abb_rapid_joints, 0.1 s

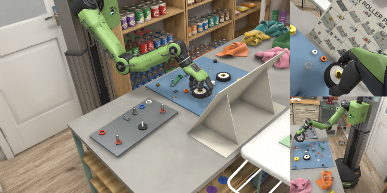R joints 33 10 84 -81 14, 646 -252 79, -1 0 -100, 96 -28 -1, 67, tips 15 6 125, 24 88 126, 6 88 125, -10 42 56. Torso joints 697. Base. Camera 887 -1298 760, -37 75 -54, 92 37 -12
MoveAbsJ [32.7,9.8,83.7,-81.0,13.8], vmax, fine, tool0;
g_MoveTo 66.7;
Set_thumb [15.1,6.2,124.6];
Set_index [23.7,87.9,125.7];
Set_middle [6.1,87.9,125.2];
Set_ring [-10.0,42.2,56.3];
Set_torso [697.0];
Set_base [0.0,0.0,0.0];

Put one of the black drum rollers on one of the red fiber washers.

MoveAbsJ [31.4,14.0,89.4,-86.6,20.0], vmax, fine, tool0;
g_MoveTo 52.2;
Set_thumb [15.9,29.4,122.8];
Set_index [22.7,75.6,125.6];
Set_middle [6.1,76.1,124.1];
Set_ring [-10.0,41.9,56.4];
